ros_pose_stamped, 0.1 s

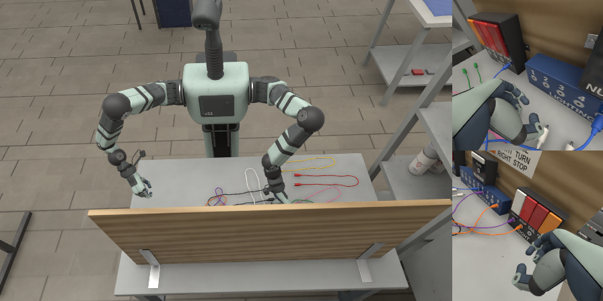R 404 -289 154, -11 41 -91, 97 26 0, 10, tips 14 24 91, 15 55 92, 5 37 63, -9 34 56. L 503 238 90, 45 -36 -82, -37 -91 19, 11, tips 15 -23 90, 14 -56 92, 5 -37 62, -8 -33 56. Base. Camera 1000 49 1247, -59 -1 -81, 2 100 -3
right_pose: {position: {x: 0.4038, y: -0.2891, z: 0.1539}, orientation: {x: -0.594, y: -0.775, z: -0.132, w: 0.173}}
right_gripper: {position: 0.0097}
right_thumb: {thumb_x: 0.0144, thumb_y: 0.0235, thumb_z: 0.0908}
right_index: {index_x: 0.0148, index_y: 0.0551, index_z: 0.0917}
right_middle: {middle_x: 0.0053, middle_y: 0.0366, middle_z: 0.0626}
right_ring: {ring_x: -0.0085, ring_y: 0.0339, ring_z: 0.0559}
left_pose: {position: {x: 0.5029, y: 0.2385, z: 0.0895}, orientation: {x: 0.942, y: -0.155, z: 0.261, w: 0.146}}
left_gripper: {position: 0.0107}
left_thumb: {thumb_x: 0.0150, thumb_y: -0.0229, thumb_z: 0.0901}
left_index: {index_x: 0.0144, index_y: -0.0556, index_z: 0.0917}
left_middle: {middle_x: 0.0054, middle_y: -0.0369, middle_z: 0.0625}
left_ring: {ring_x: -0.0084, ring_y: -0.0335, ring_z: 0.0558}
base: {forward: 0.0000, left: 0.0000, turn_left: 0.000}

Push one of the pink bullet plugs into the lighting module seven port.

right_pose: {position: {x: 0.4034, y: -0.2890, z: 0.1542}, orientation: {x: -0.594, y: -0.775, z: -0.132, w: 0.173}}
right_gripper: {position: 0.0100}
right_thumb: {thumb_x: 0.0144, thumb_y: 0.0229, thumb_z: 0.0904}
right_index: {index_x: 0.0148, index_y: 0.0553, index_z: 0.0918}
right_middle: {middle_x: 0.0053, middle_y: 0.0364, middle_z: 0.0631}
right_ring: {ring_x: -0.0085, ring_y: 0.0338, ring_z: 0.0563}
left_pose: {position: {x: 0.4914, y: 0.2720, z: 0.0827}, orientation: {x: 0.915, y: -0.278, z: 0.250, w: 0.149}}
left_thumb: {thumb_x: 0.0150, thumb_y: -0.0228, thumb_z: 0.0900}
left_index: {index_x: 0.0143, index_y: -0.0554, index_z: 0.0917}
left_middle: {middle_x: 0.0053, middle_y: -0.0365, middle_z: 0.0619}
left_ring: {ring_x: -0.0084, ring_y: -0.0333, ring_z: 0.0556}
base: {forward: 0.0000, left: 0.0002, turn_left: 0.000}
